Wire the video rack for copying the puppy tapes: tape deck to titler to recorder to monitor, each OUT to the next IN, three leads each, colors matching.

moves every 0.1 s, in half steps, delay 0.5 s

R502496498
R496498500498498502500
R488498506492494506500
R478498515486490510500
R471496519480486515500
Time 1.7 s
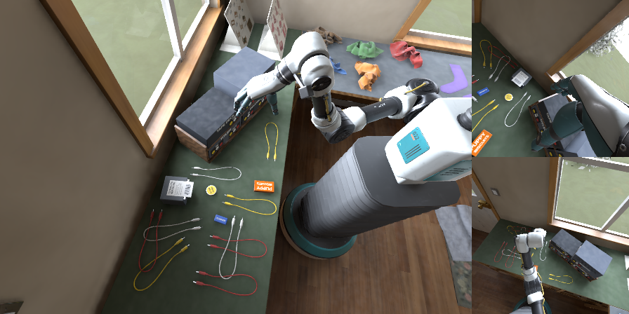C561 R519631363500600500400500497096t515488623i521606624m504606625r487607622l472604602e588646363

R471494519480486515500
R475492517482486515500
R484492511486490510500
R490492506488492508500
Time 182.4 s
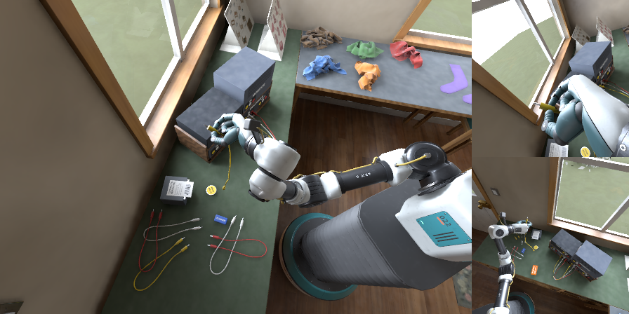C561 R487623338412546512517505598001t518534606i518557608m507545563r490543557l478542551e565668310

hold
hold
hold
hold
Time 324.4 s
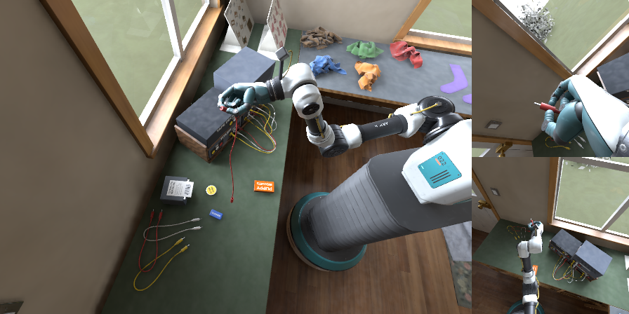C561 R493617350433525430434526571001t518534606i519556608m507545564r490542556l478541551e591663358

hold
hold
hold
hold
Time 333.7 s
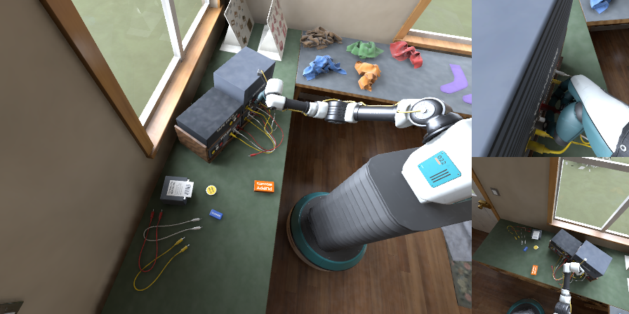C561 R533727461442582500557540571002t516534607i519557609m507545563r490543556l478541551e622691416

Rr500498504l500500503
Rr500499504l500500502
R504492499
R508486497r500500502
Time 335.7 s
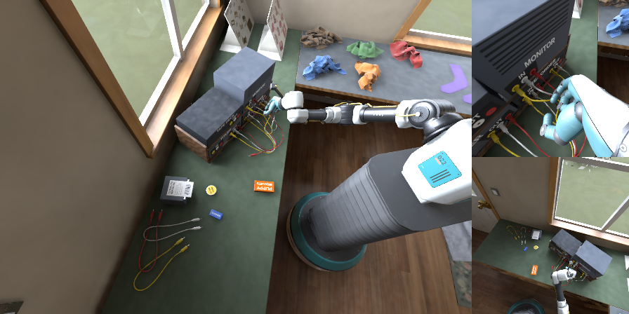C561 R543717436444583492524525594011t517528607i517566608m507544574r490540566l479539559e639700419

R498534441514460500500
R498536441514462500500
R498544439516462500500
R499554449512468500500
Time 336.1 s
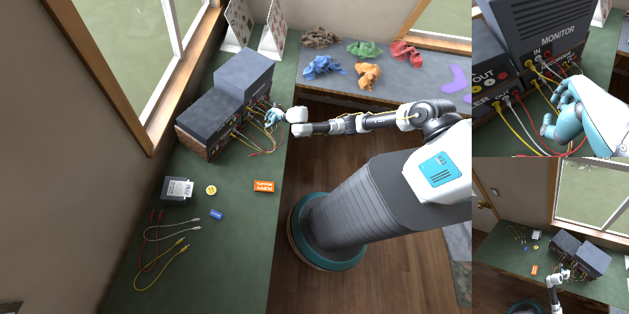C561 R543726423447584487500515599011t517528607i517566608m507544574r490540566l479539559e645709409

R501564466510478501500
R502562484504488501500
R503552492
R501530496
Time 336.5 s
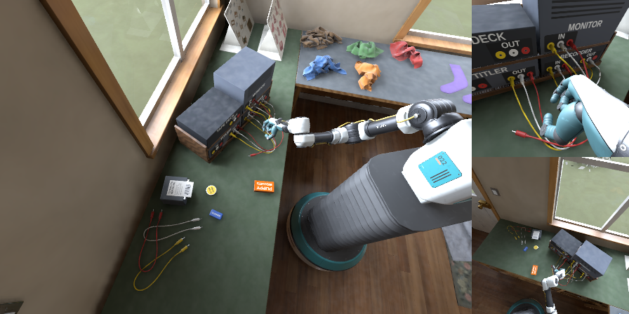C561 R543733411451585481474506596011t517528607i517566608m507544574r490540566l479539559e650714402

hold
hold
hold
R468508483
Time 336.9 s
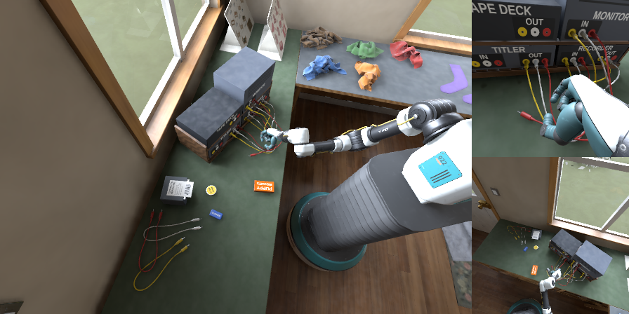C561 R543745404455587479458500591011t517528607i517566608m507544574r490540566l479539559e655717395

R440520469
R434532465
R455538474502502500500
R480528487
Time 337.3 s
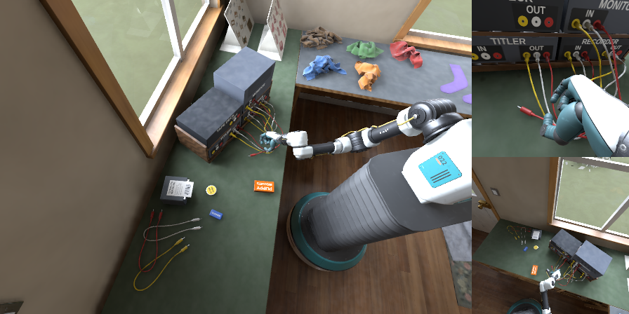C561 R543749403455587479458500591011t517528607i517566608m507544574r490540566l479539559e655718393

hold
hold
hold
hold
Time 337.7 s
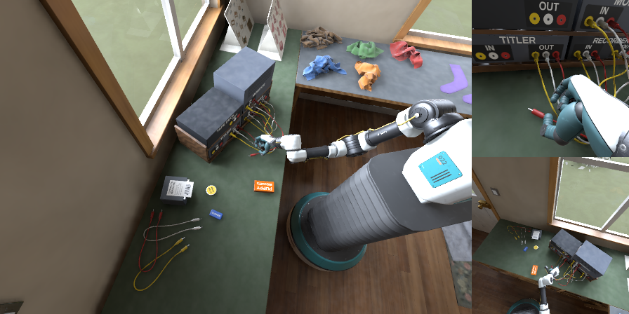C561 R534753399455587479458500591011t517528607i517566608m507544574r490540566l479539559e647718386

R502502498
R502506498
R502510498
R500510498
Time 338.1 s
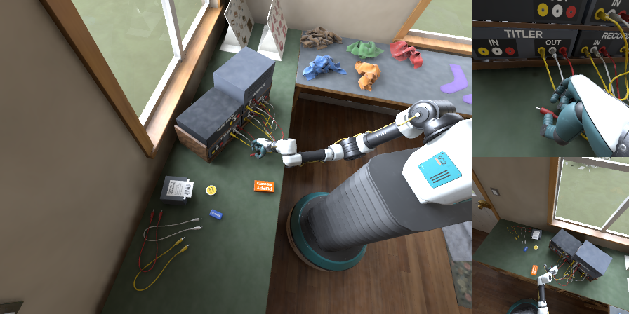C561 R531757398454587480459500591011t517528607i517566608m507544574r490540566l479539559e645717383

R500516498
R500522498
R502522500
R502516498
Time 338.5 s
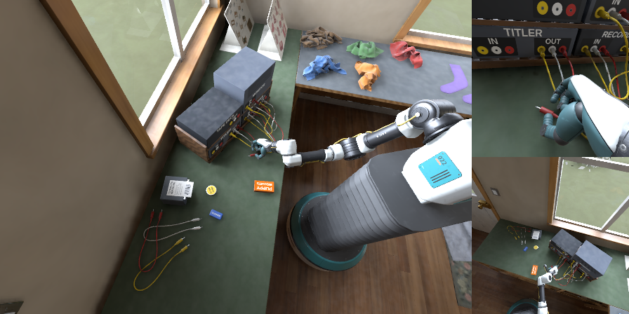C561 R531758398454587480459500591011t517528607i517566608m507544574r490540566l479539559e645717383

R502510498
R502508498
hold
hold
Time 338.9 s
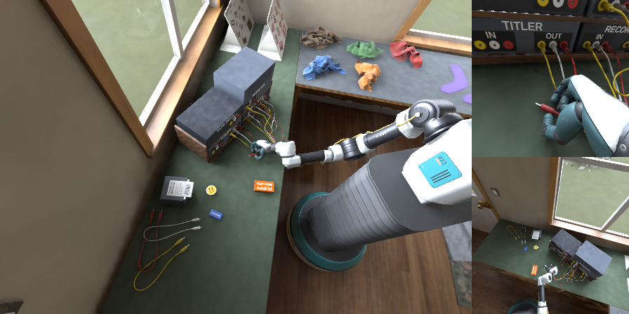C561 R531762398454587480459500591011t517528607i517566608m507544574r490540566l479539559e644717383

Rt500505500i500495500
hold
Ri501495500
Ri501495500
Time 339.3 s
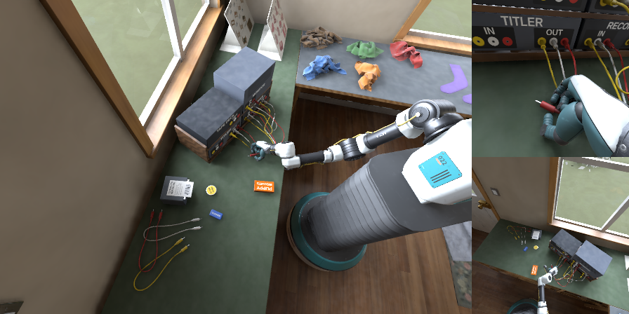C561 R531764398454587480459499591011t517528607i517566608m507544574r490540566l479539559e644717382

Rt500501500i501495500
Rt500502500i501495500
Rt500500499i500498499
Rt500505497i501494496m500500499r500500498l500501499
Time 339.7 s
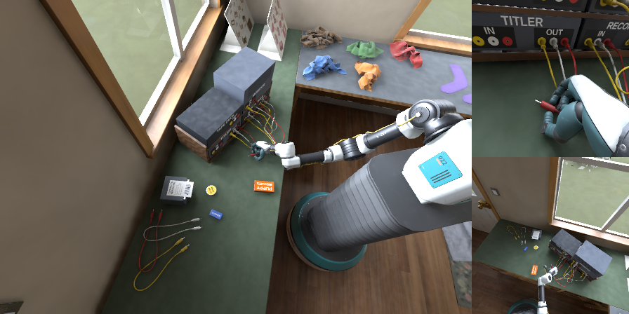C561 R531764398454587480459499591005t518532607i518562608m507544574r490540566l479539559e644717382

Rt501509495i502491494m500500497r500500497l501500497
Rt501510496i502490495l501500497
Rt501509496m500500497r500500497l501500497
Rm500500497r500500497
